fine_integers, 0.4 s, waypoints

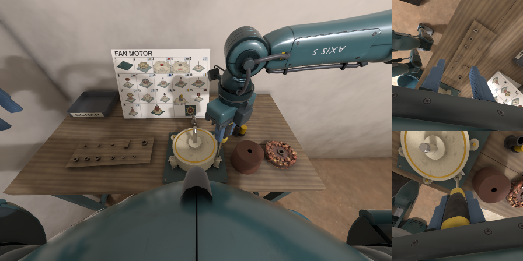R 346 -77 193, 0 0 -100, 63 -78 0, 29. L 310 389 296, 0 0 -100, 94 34 0, 44. Base. Head 0 50. Camera 106 0 492, 64 0 -77, 0 -100 0
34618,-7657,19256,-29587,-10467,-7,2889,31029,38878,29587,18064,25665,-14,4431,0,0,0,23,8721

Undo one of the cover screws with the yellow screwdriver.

34571,-7682,18856,-27384,-15346,46,37,31073,38875,29619,18062,25666,-12,4431,5,-3,-1,23,8721
